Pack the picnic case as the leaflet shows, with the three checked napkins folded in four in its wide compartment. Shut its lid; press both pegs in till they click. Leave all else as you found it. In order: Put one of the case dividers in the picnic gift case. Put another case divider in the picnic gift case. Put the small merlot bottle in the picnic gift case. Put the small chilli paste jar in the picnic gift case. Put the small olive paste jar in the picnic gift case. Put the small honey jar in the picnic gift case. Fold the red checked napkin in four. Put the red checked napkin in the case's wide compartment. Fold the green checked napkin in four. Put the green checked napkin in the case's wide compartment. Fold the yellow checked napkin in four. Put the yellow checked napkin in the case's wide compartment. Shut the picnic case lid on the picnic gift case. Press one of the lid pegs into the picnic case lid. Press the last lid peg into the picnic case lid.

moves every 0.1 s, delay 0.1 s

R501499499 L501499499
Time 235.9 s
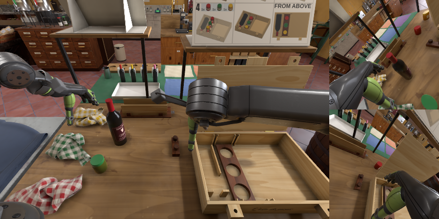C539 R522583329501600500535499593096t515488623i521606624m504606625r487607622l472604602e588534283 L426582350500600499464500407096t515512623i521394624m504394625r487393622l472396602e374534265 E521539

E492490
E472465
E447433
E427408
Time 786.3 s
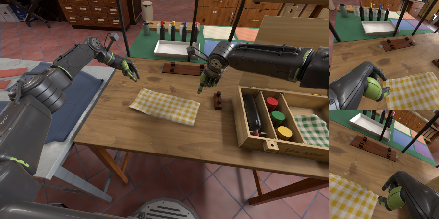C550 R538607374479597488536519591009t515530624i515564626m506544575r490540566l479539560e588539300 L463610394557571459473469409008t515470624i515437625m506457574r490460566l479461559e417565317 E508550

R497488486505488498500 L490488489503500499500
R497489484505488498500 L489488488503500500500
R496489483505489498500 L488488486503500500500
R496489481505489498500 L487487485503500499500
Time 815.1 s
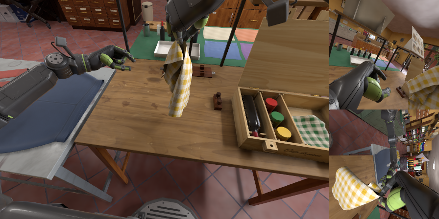C550 R506540344490581558406512468000t514531623i518543623m506545562r490543556l478542551e593525294 L467574368593534485476524406012t515473624i516434625m506456574r490460566l479461559e382574286 E508550

R497492502500512500500 L511492495505497494500
R497492502501512500500 L511492495505496494500
R497492502501513500500 L511493495505496495500
R497492502500513500500e491484497 L512493495505497495500e506517498
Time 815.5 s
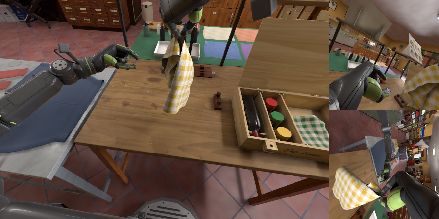C550 R505537346502581559402512487000t514531623i518543623m506545562r490543556l478542551e591520293 L472571367596527492483533407012t515472624i516434625m506456574r490460566l479461559e382577284 E508550

R497492503500512500500e490484497 L512493495505497494500e509520498
R497492503501512500500 L511493495505496494500e508518498
R497492503501512500500 L511492495505497495500
R497492502500512500500 L511493495505497495500
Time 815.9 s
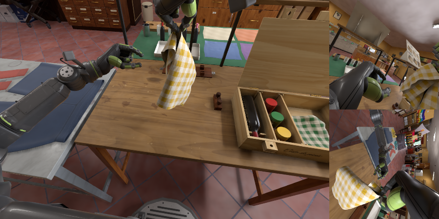C550 R504534348513581557401512506000t514531623i518543623m506545562r490543556l478542551e587513291 L476568365598520500491541409012t515473624i516434625m506456574r490460566l479461559e385584283 E508550

R497492502500513500500 L511493496505497495500
R497492503500513500500 L512493495505497495500
R497492503501512500500 L510494496505497495500
R497493502501512500500 L508494496504497496500
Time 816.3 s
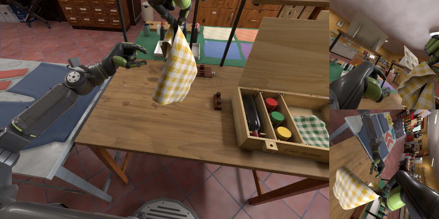C550 R502531349524581554404512525000t514531623i518543623m506545562r490543556l478542551e581508291 L481565364599512505499548412012t515473624i516434625m506456574r490460566l479461559e389591283 E508550

R498494501500509500500 L507495496503498497500
R499495500500505500500 L505496497502499498500
R500497500500503500500 L503498498501499499500
L502498499
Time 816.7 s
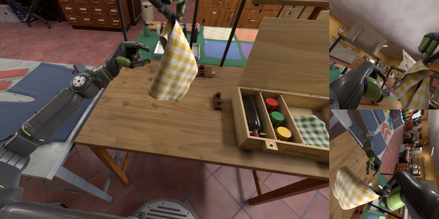C550 R501528350531581550408512537000t514531623i518543623m506545562r490543556l478542551e577505290 L484563363599507509504552415012t515473624i516434625m506456574r490460566l479461559e392595283 E508550

hold
hold
hold
hold
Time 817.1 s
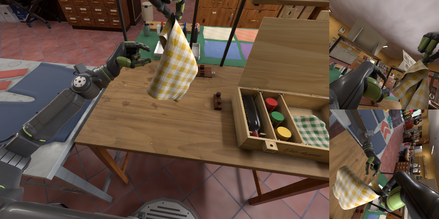C550 R501528350531581550408512538000t514531623i518543623m506545562r490543556l478542551e576504290 L484563363599506510505553415012t515473624i516434625m506456574r490460566l479461559e392595283 E508550

hold
hold
hold
hold
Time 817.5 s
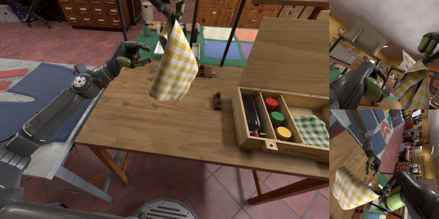C550 R501528350531581550408512538000t514531623i518543623m506545562r490543556l478542551e576504290 L484563363599506509505553415012t515473624i516434625m506456574r490460566l479461559e392595283 E508550

hold
hold
hold
hold
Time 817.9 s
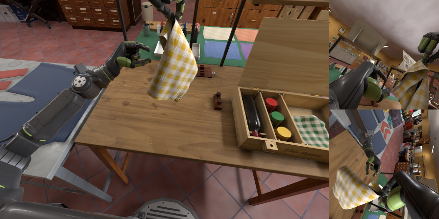C550 R501528350531581550408512538000t514531623i518543623m506545562r490543556l478542551e576504290 L484563363599506509505553415012t515473624i516434625m506456574r490460566l479461559e392595283 E508550

L503499499
L507500499
L511500500
L513501500
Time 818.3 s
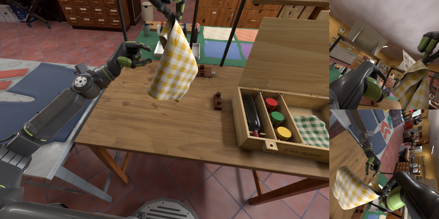C550 R501528350531581550408512538000t514531623i518543623m506545562r490543556l478542551e576504290 L485563363599506510505553415012t515473624i516434625m506456574r490460566l479461559e393596283 E508550

L513501501500500500500
L514500500
L514500500
L514500500
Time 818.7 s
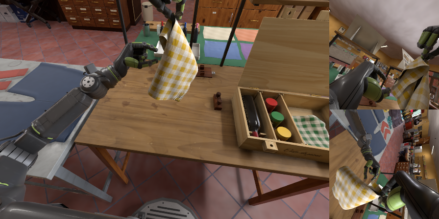C550 R501528350531581550408512538000t514531623i518543623m506545562r490543556l478542551e576504290 L490564364599506509505552415012t515473624i516434625m506456574r490460566l479461559e395596286 E508550

L514501500
L514500499
L514499499
L513499499
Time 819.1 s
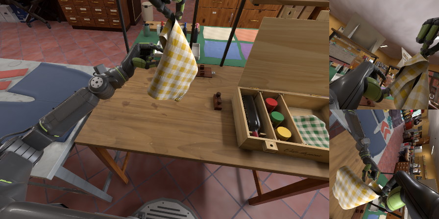C550 R501528350531581550408512538000t514531623i518543623m506545562r490543556l478542551e576504290 L496564364599506509505552415012t515473624i516434625m506456574r490460566l479461559e398595289 E508550

L510499499
L507499499
L504499499
hold
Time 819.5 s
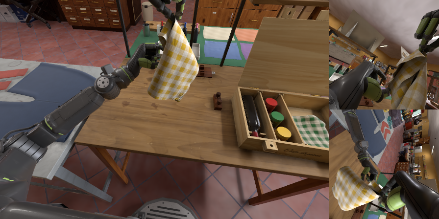C550 R501528350531581550408512538000t514531623i518543623m506545562r490543556l478542551e576504290 L500564364599506509505553415012t515473624i516434625m506456574r490460566l479461559e399595292 E508550

hold
hold
hold
hold
hold
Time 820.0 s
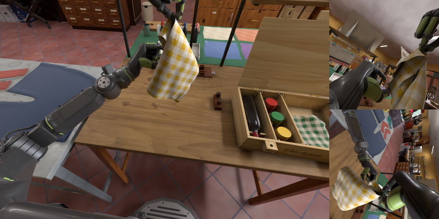C550 R501528350531581550408512538000t514531623i518543623m506545562r490543556l478542551e576504290 L501564365599506509505553415012t515473624i516434625m506456574r490460566l479461559e400595292 E508550

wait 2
L503500498t500497500i499502500
L504500498t500495500i500504500
L504500498
L502499498t500496500i500504500
